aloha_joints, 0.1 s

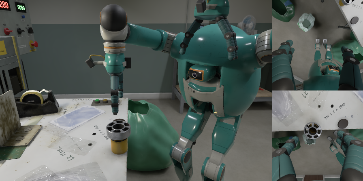R joints 124 40 -76 63 -82 96 5, 616 -63 166, 1 0 -100, -69 -72 -1, 105, tips 0 -62 146, 12 61 147, -12 61 147. L joints 150 67 -85 104 -54 98 -19, 423 118 311, 0 0 -100, 0 -100 0, 126, tips 0 75 145, 12 -74 147, -12 -74 147. Torso joints 374. Camera 950 335 381, -69 -65 -33, -68 73 -1
[2.620, 1.161, -1.490, 1.818, -0.944, 1.713, -0.328, 1.00, 0.000, 0.075, 0.145, 0.012, -0.074, 0.147, -0.012, -0.074, 0.147, 2.166, 0.695, -1.323, 1.100, -1.428, 1.681, 0.088, 0.83, 0.000, -0.062, 0.146, 0.012, 0.061, 0.147, -0.012, 0.061, 0.147, 0.374]

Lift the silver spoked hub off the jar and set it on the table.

[2.620, 1.161, -1.490, 1.818, -0.943, 1.712, -0.327, 1.00, 0.000, 0.075, 0.145, 0.012, -0.074, 0.147, -0.012, -0.074, 0.147, 2.147, 0.638, -1.324, 1.042, -1.453, 1.650, -0.131, 0.84, 0.000, -0.062, 0.146, 0.012, 0.061, 0.147, -0.012, 0.061, 0.147, 0.374]
